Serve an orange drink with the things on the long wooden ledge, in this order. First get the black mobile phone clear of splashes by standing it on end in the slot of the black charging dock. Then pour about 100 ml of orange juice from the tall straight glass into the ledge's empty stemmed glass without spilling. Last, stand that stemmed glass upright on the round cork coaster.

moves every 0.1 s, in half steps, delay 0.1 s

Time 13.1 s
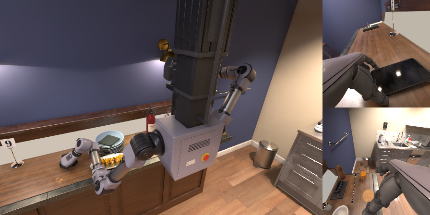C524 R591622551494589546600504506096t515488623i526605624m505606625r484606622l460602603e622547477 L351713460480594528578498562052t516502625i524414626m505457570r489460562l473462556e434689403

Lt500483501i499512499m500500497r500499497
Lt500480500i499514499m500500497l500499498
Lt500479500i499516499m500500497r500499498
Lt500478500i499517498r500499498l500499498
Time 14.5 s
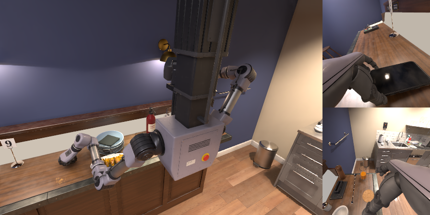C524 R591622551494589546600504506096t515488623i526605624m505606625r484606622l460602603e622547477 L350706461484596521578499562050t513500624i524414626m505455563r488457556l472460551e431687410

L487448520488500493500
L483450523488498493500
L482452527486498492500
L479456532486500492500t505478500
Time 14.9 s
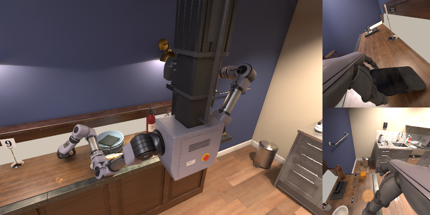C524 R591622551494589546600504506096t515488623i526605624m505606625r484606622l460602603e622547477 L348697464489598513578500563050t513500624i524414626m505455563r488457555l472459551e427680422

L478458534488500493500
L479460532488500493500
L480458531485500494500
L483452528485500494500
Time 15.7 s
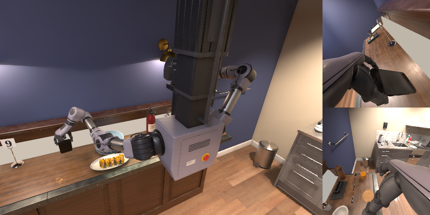C524 R591622551494589546600504506096t515488623i526605624m505606625r484606622l460602603e622547477 L341676476503599490578504563050t516500624i524414626m505455563r488457555l472459551e423651450

L494456508488502493500
L497470507493500495500
L498482504496500498500
L499490502
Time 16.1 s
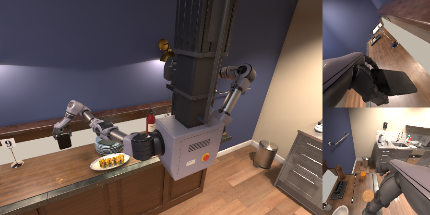C524 R591622551494589546600504506096t515488623i526605624m505606625r484606622l460602603e622547477 L340667478509598482578504562050t516500624i524414626m505455563r488457555l472459551e422634456

hold
hold
hold
L502496501500502500500
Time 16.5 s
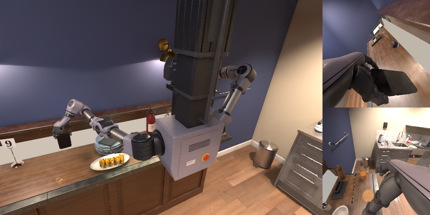C524 R591622551494589546600504506096t515488623i526605624m505606625r484606622l460602603e622547477 L340666478509598481579505562050t516500624i524414626m505455563r488457555l472459551e422632456

L506490501499508502500
L514482504500516504500
L523476503499524506500
L529470504500532509500
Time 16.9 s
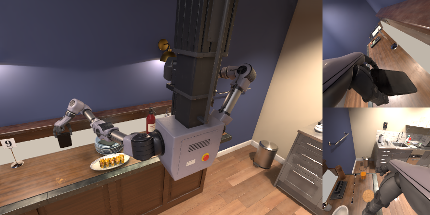C524 R591622551494589546600504506096t515488623i526605624m505606625r484606622l460602603e622547477 L342664478506598480582506557050t516500625i524414626m505455563r488457555l472459551e423639455

L531468505500534511500
L533464506500536511500t501477500
L534462506500536511500
L535464505500536511500
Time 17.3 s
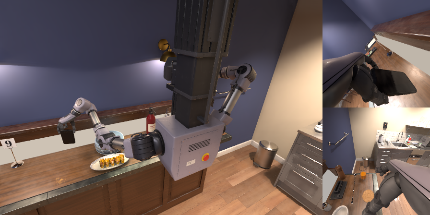C524 R591622551494589546600504506096t515488623i526605624m505606625r484606622l460602603e622547477 L348657479493598480593513534050t515500624i524414626m505455563r488457555l472459551e426655451

L533464504498536510500
L531464505498534510500
L533464506500536511500t504478500
L533464504500536511500
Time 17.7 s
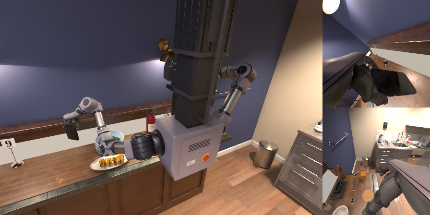C524 R591622551494589546600504506096t515488623i526605624m505606625r484606622l460602603e622547477 L355649480480596482597521508050t514500624i524414626m505455563r488457555l472459551e429663448

L533464504500536509500
L531464505500534509500
L531464505500534511500
L531466503500536511500
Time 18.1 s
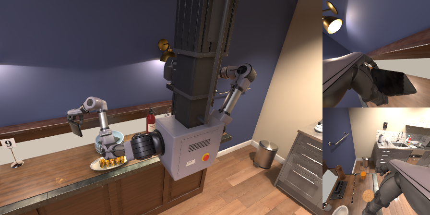C524 R591622551494589546600504506096t515488623i526605624m505606625r484606622l460602603e622547477 L361643481470595488595528484050t515500624i524414626m505455563r488457555l472459551e431668445

L531464503500536509500
L531464503500536509500
L531466503500536511500
L531466503500536511500
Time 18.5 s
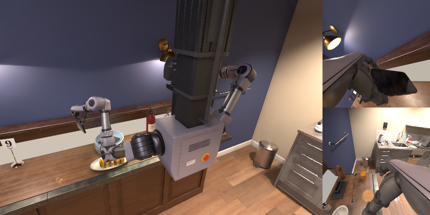C524 R591622551494589546600504506096t515488623i526605624m505606625r484606622l460602603e622547477 L368634482459591499582536456050t515500624i524414626m505455563r488457555l472459551e430669443

L531464503500536509500
L531462503500536509500
L531464503500536509500
L531464503500536511500
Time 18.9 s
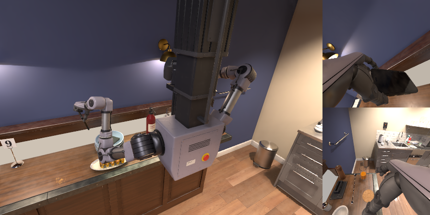C524 R591622551494589546600504506096t515488623i526605624m505606625r484606622l460602603e622547477 L375626483453588510564542436050t515500624i524414626m505455563r488457555l472459551e427669439

L530464502500536511500
L530464502500536509500
L530464502500536509500
L529464504500536509500
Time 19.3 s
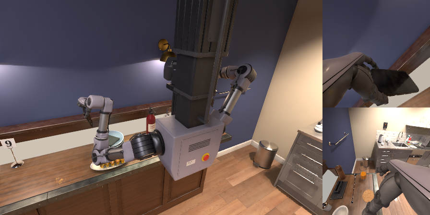C524 R591622551494589546600504506096t515488623i526605624m505606625r484606622l460602603e622547477 L381620484450584521544545422050t515500624i524414626m505455563r488457555l472459551e420666432

L529464504501536507500
L530464502501536507500
L530464502500538509500
L529464504500538509500
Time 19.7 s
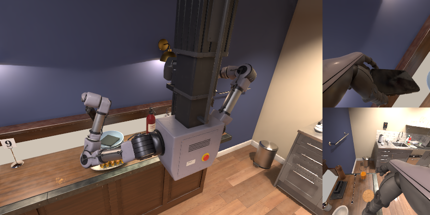C524 R591622551494589546600504506096t515488623i526605624m505606625r484606622l460602603e622547477 L389611485451580535514547413050t515500624i524414626m505455563r488457555l472459551e410659419

L527462503500536509500
L527462503501536507500
L527464503501536507500
L524466504501534507500
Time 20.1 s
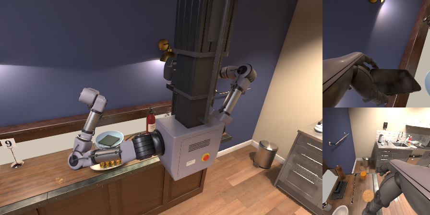C524 R591622551494589546600504506096t515488623i526605624m505606625r484606622l460602603e622547477 L396604486457577547486546412050t515500624i524414626m505455563r488457555l472459551e404649407

L520470504502528505500
L512478503501520503500
L506486501501512503500
hold
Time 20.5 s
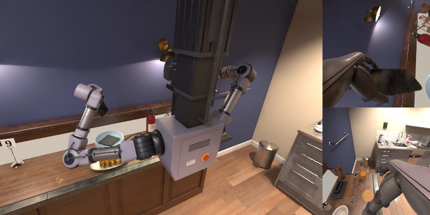C524 R591622551494589546600504506096t515488623i526605624m505606625r484606622l460602603e622547477 L401598487463575555465544417051t515500624i524414626m505455563r488457555l472459551e401644404

hold
L500498500
hold
hold
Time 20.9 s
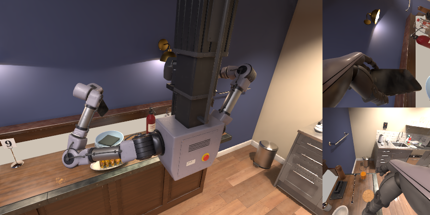C524 R591622551494589546600504506096t515488623i526605624m505606625r484606622l460602603e622547477 L401597487464574556463544418051t515500624i524414626m505455563r488457555l472459551e401643403

B500495496
B501486490
B502476483
B503467476
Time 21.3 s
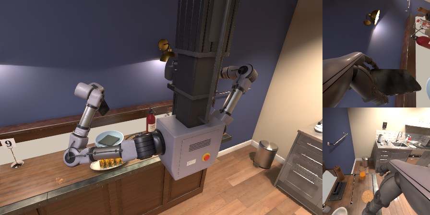C524 R595623551494589546600504505096t515488623i526605624m505606625r484606622l460602603e625547478 L404597490465574557462544419051t515500624i524414626m505455563r488457555l472459551e403643407

B503459470
B504451464
B504444459
B504440455
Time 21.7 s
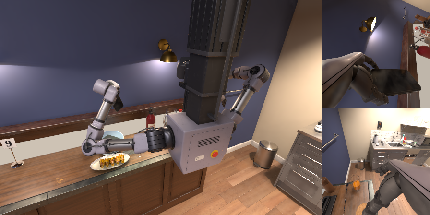C524 R622623554499589546600504496096t515488623i526605624m505606625r484606622l460602603e645547479 L426597511470574560455544422051t515500624i524414626m505455563r488457555l472459551e418643428

B503436452
B503434451
B504431450
B504432450
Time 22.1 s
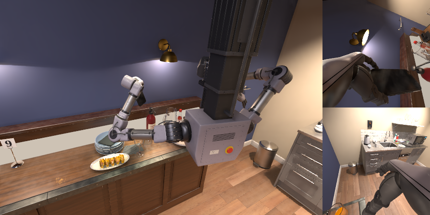C524 R665622555505589546598504482096t515488623i526605624m505606625r484606622l460602603e677547476 L465597540479574563445544429051t515500624i524414626m505455563r488457555l472459551e445643459

B504434451
B503439455
B503443458
B503448461
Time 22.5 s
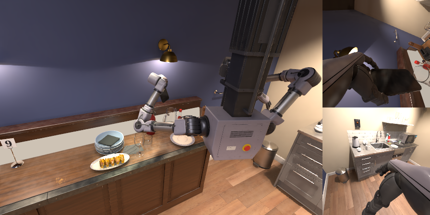C524 R705622550511589545595504469096t515488623i526605624m505606625r484606622l460602603e710548470 L505597561487574566436544437051t516500624i524414626m505455563r488457555l472459551e478643486

B503455467
B503463472
B502473480
B502482487
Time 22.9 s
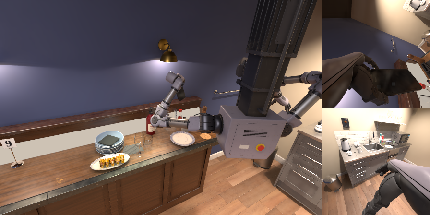C524 R741622541517589543591504458096t515488623i526605624m505606625r484606622l460602603e732548462 L543597576495574567429544445051t516500624i524414626m505455563r488457555l472459551e503643503

B501492494
hold
hold
hold
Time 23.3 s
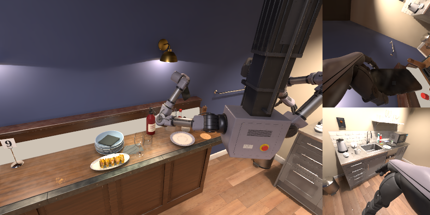C524 R747622538518589543589504455096t515488623i526605624m505606625r484606622l460602603e737547459 L551597579497574567428544447051t516500624i524414626m505455563r488457555l472459551e509643506

hold
hold
hold
L506504507
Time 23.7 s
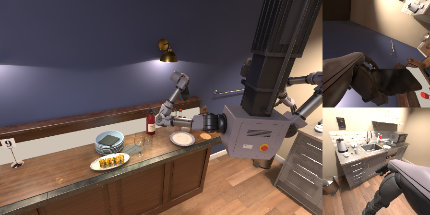C524 R747622538518589543589504455096t515488623i526605624m505606625r484606622l460602603e737547460 L550597579497574567428544447051t516500624i524414626m505455563r488457555l472459551e509643506

L516514514497500501500
L530526526492502503500
L544538539488502503500
L556550551487504505500
